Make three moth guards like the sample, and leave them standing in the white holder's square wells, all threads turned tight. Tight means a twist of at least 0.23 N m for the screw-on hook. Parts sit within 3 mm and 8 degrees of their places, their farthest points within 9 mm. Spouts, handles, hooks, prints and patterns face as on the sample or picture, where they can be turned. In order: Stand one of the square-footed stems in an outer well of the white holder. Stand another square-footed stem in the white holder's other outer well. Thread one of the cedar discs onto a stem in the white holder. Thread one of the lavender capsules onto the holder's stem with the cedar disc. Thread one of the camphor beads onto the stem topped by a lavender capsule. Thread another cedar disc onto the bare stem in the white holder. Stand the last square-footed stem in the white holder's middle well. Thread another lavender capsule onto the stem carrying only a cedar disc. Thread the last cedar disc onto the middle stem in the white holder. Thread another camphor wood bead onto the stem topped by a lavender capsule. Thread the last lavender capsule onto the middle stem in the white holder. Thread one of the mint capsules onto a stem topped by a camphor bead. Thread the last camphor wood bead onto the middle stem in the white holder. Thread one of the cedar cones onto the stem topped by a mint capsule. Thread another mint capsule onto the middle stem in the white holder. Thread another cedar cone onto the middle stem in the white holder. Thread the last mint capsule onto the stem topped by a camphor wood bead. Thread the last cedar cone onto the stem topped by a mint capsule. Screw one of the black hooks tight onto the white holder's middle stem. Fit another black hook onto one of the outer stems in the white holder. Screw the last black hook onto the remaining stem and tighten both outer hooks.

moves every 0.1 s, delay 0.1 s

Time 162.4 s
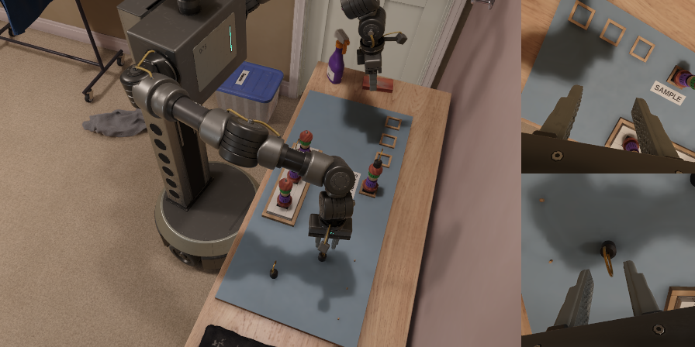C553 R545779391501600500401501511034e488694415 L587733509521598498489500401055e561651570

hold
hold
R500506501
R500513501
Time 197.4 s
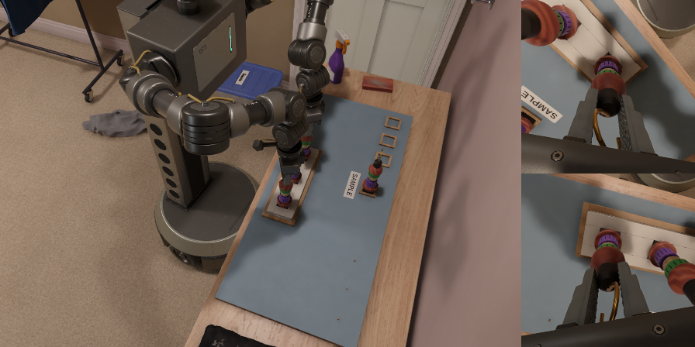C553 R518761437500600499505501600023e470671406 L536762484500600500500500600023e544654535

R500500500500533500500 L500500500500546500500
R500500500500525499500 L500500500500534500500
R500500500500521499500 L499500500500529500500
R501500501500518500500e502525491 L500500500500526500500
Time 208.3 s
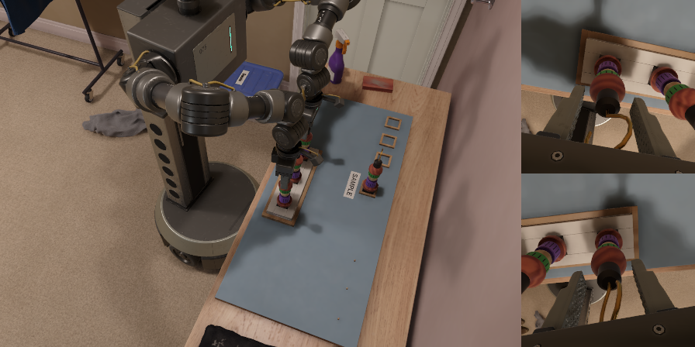C553 R518762437500600500495500400051e469663410 L536762484500600500480500402051e557670538

R500500500501445500500 L500500500500446500500
R500500500500445500500e501502499 L500500500500445500500e499499499
R500500500500446500500 L500500501500446500500
R499500500500446500500 L499499500501445500500e500501499
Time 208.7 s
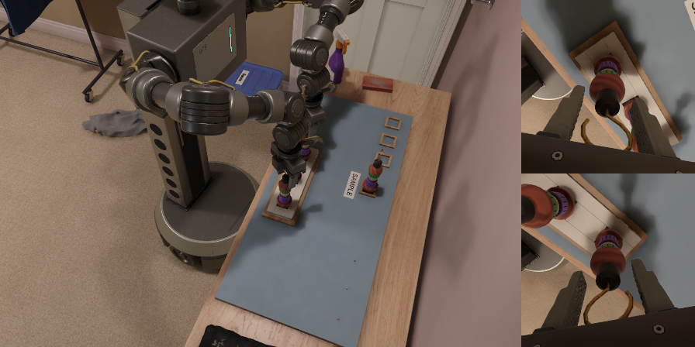C553 R518762437500600500568500427051e469663410 L536762484500600500557500418051e558672538

R499500500500446500500 L499500500500446500500e498498499
R500500500500445500500e501500501 L500500500500445500500
R500499500500445500500e500507496 L500500501500446500500e502503500
R500500500500445500500 L500500500500445500500e499498500
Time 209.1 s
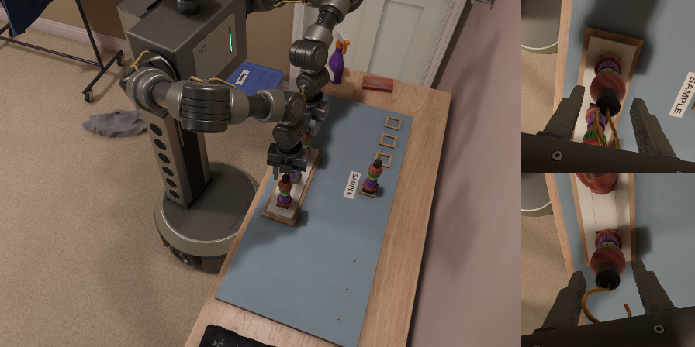C553 R518762437500600500599500487051e470662411 L536762484500600500596500472051e558672538

R500500500500445500500 L500500500500445500500
R500500500500448500466 L500499500500448500465e502504500
R500499500500464500500 L500500501500464500500
R500500501500481500500e501493505 L500500500500481500500
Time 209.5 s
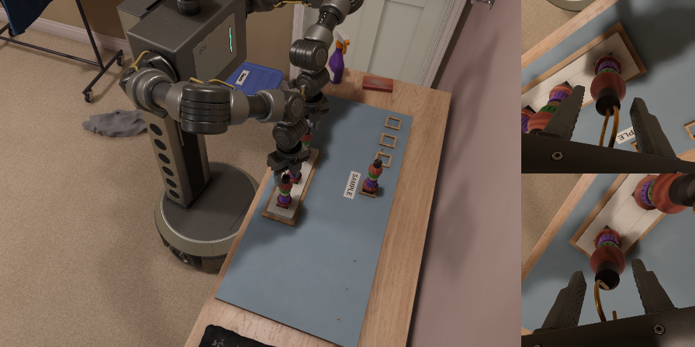C553 R518762436500600500580500560045e470661411 L536762484500600500588500548051e558673538

R500500500500495501500 L500500500
R499500500500504501500 L500500500500504500500
R499500500500517500500 L500500500500517500500
R500501500500530500500 L500500500500530500500e496493500
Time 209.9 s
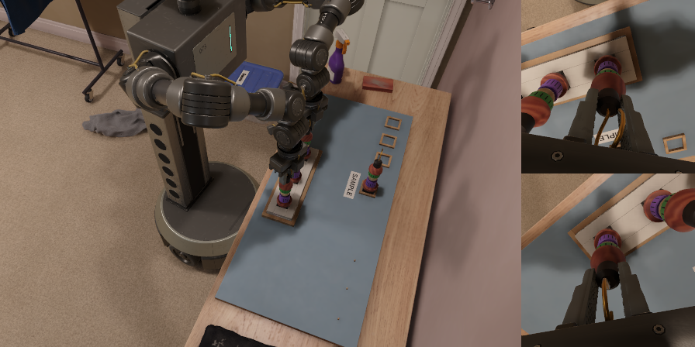C553 R518762437499600500570501571023e470660413 L536762484500600500580500560023e559673538

R500500500500544500490 L499500500500542500500
R500500500500552500500 L499500500500550500490
R500501500500556500500e500506495 L500500500500553501500e495490500
R500501500500557500500 L500500500500554501500
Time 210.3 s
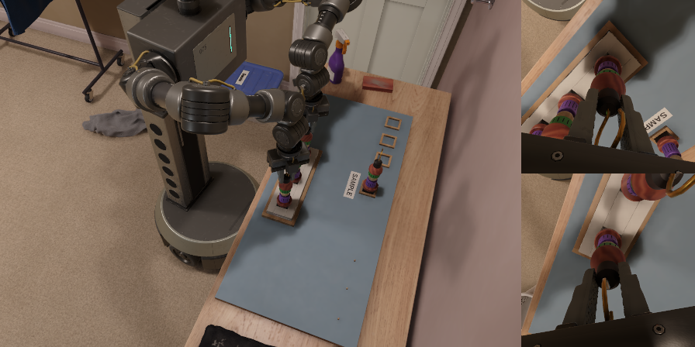C553 R518762437500600500599500511023e469663410 L536762484500600500600500498023e556669538

R500500501500557500500 L500500500500553500500
R500500501500557500500 L499500500500553500500
R500501500500557500500 L500500500500553500500e493489499
R500501500500558500500 L500500501500554500500
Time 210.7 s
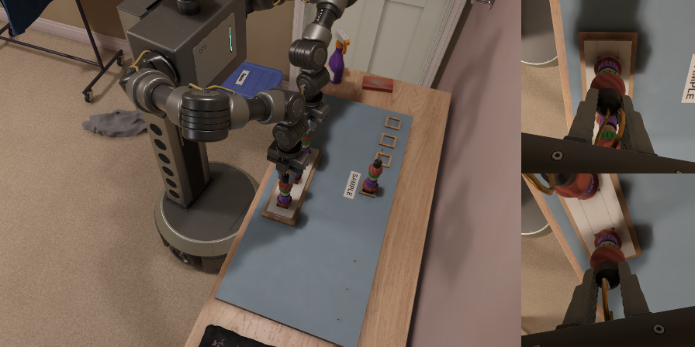C553 R518762436500600500575500434023e469666408 L536762484500600500570500429023e554665537

R500501501500557500500e499506496 L500500501500553500500
R500500501500557500500 L500500501501553500500
R500500501500557500500 L500500500501553500500e490489497
R500501501501558500500 L500500501501554500500
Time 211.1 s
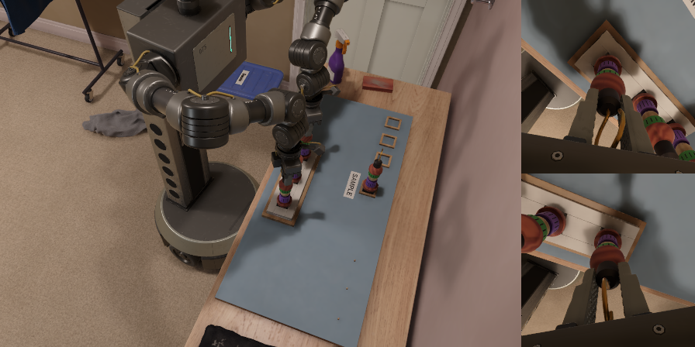C553 R518762436500600500502500400023e469669407 L536762484500600500501500400023e551661537

R500501501501558499500e498506495 L500500501500554499500
R500501501500557499500 L500500501500554499500
R501500501500556500500 L501500500500553500500
R501500500500557500500e499505497 L501500500500553500500e489490497
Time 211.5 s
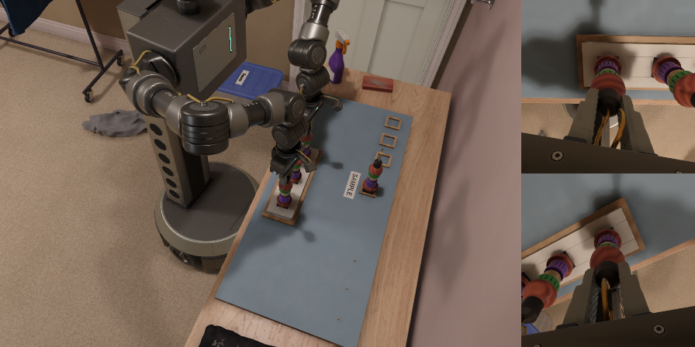C553 R518762437500600499428500431023e469672405 L536762484500600500430500428023e548658536

R501500500500558499500e499497501 L501500500500553500500
R500500500500558499500 L500500500500554499500
R500500500500558499500e500502499 L500500500500554499500e497497498
R501501500500557500500e500501499 L500500500500554499500
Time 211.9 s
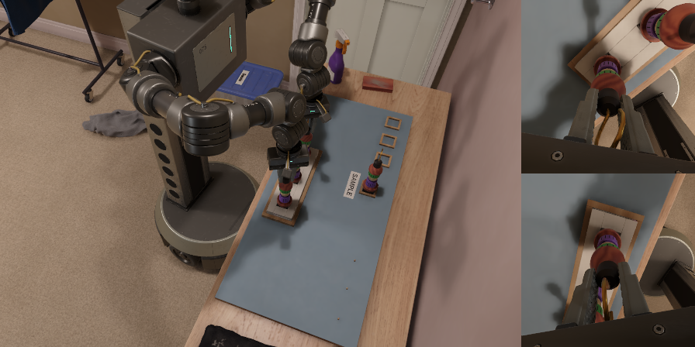C553 R518762437500600500400500497023e469672405 L536762484500600500401500488023e545654535

R501501500500557500500e500495503 L501500500500553500500e501500500
R501500500499558500500 L501500500500554500500e502501501
R500500500499558499500 L501500500500554500500
R500500500500558499500e500506497 L500500500500554500500e500500500
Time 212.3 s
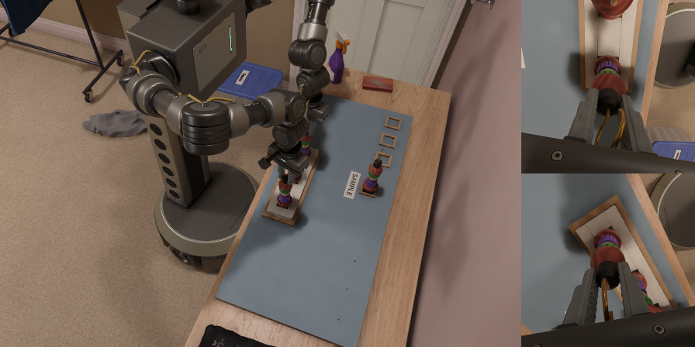C553 R518762437500600500430500571023e470671406 L536762484500600500421500561023e545654535

R500500500500558499500e500497502 L500500500500554500500
R500500500500555500500e500495503 L500500500500552500500e500500500
R500500500499543500500 L500500500499541500500e503503502
R500500500499531500500 L500500500499529500500
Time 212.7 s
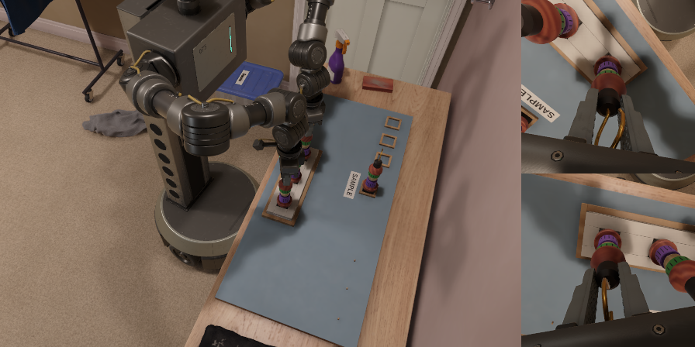C553 R518762437500600500513500599023e470671406 L536762484500600500493500600023e544654535

R500500500500523500500 L500500500500521500500
R500501499500522500500 L500500500500520500500
R500501500500521500500e502526490 L500500500500519500500
R500500500500514500500e503532489 L500500500500513500500
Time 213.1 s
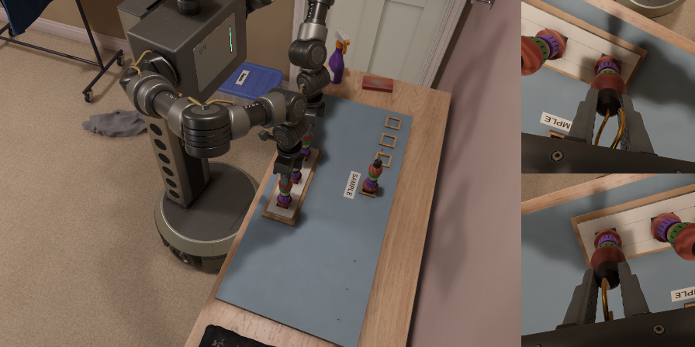C553 R518762437500600500546500589023e470676404 L536762484500600500525500597023e544654535

R500501499500506500500 L500500500500506500500
hold
hold
R500500501499495500528e501496502 L500500500500495500528
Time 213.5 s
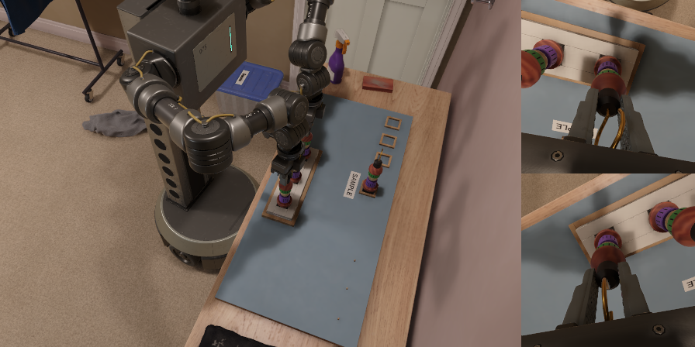C553 R518762436500600500554500584023e470681402 L536762484500600500534500594023e543653535

R500500501499487500500e500486505 L500500500500490500500
R500500500500470500500e499471511 L500500500500485500500
R500499500500454500500e498470512 L500500500500482500500
R500499500500446500500 L499500500500481500500
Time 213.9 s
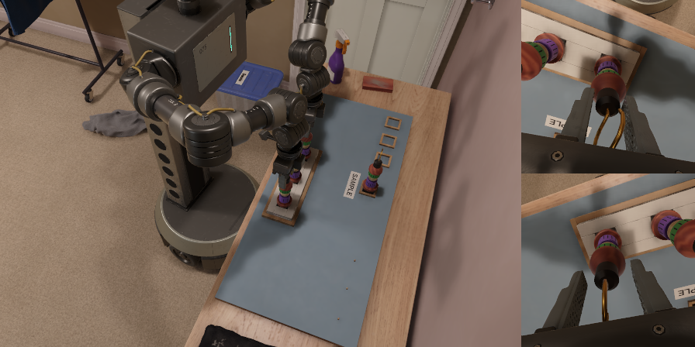C553 R518762437500600500535500594051e470675404 L536763484500600500521500598038e544654535

R500500500500444500500e500490505 L500500500500480500500
R500500499500444500500 L500500500500480500500
R500500500500444500500 L500500500500481500500
R500500501500444500500 L500500501500481500500
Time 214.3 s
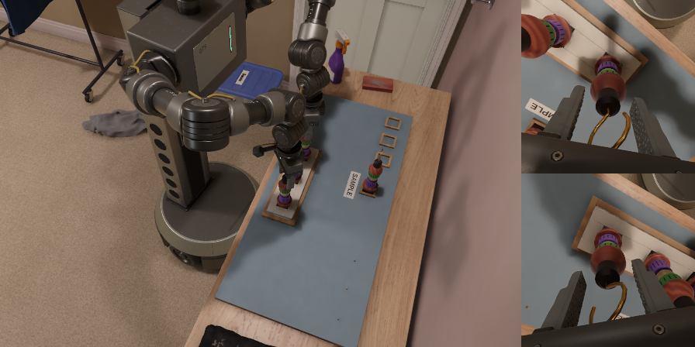C553 R518762436500600499458501591051e469669407 L536762484500600500493500600051e545655535

R500499501500444500500 L500499500500481500500
R500499500500444500500 L500500500500481500500
R500500500500444500500 L500500500500481500500
R500500500500445500500e500493504 L500500500500481500500
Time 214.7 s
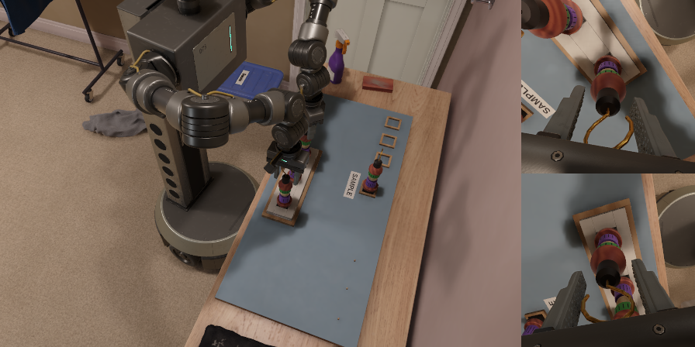C553 R518762437501600500402501521051e469667408 L536762484500600500462500592051e547657536

R500500500500445500500 L500500500500481500500
R500500500500444500500 L500500500500481500500
R500500500500444500500e501494505 L500500500500481500500
R500500500500444500500 L500500500500481500500
